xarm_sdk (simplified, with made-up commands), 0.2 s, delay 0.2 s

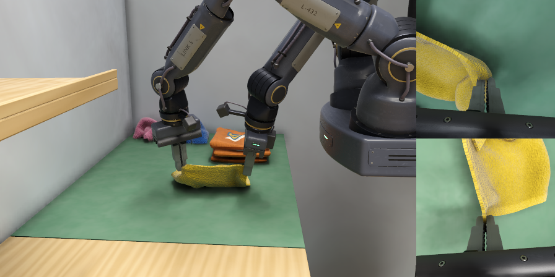R 364 74 849, 20 -27 -94, -1 -96 27, 3. L 531 69 855, -4 -20 -98, 87 48 -13, 3. Base. Camera 332 1102 1192, 12 -96 -25, -99 -12 -2
right.set_servo_cartesian([364.3, 73.7, 849.0, 163.9, -11.2, 2.9])
right.set_gripper_position(21)
left.set_servo_cartesian([530.9, 69.2, 855.1, -172.2, 8.6, 119.8])
left.set_gripper_position(22)
base.move(0.0, 0.0, 0.0)

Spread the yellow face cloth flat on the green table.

right.set_servo_cartesian([364.5, 130.3, 822.1, 160.1, -9.9, 3.5])
right.set_gripper_position(22)
left.set_servo_cartesian([531.2, 125.7, 828.4, -170.1, 12.0, 120.7])
left.set_gripper_position(0)
base.move(0.0, 0.1, 0.0)
